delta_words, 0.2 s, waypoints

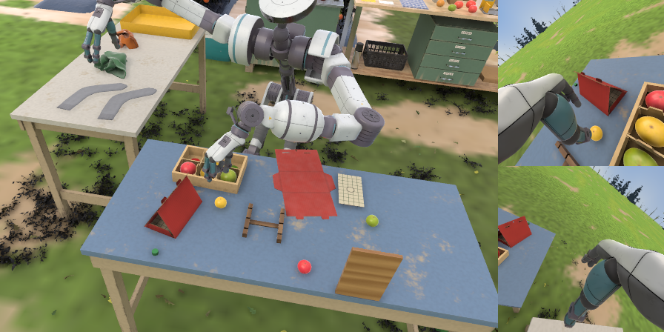R -520 655 1396, 0 100 0, -38 0 -92, 119, tips 21 -14 152, 30 130 154, 6 130 155. L -55 915 1007, -3 100 -2, 71 4 70, 36, tips 21 -19 153, 22 -97 154, 9 -54 93. Base. Camera 1074, 4 65 75, 100 -6 0

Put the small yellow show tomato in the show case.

R left 1 down 1 tipaway 0 L right 7 down 48 near 7 ccw 1 open 1t501500500i500500500m500500500 B500500500
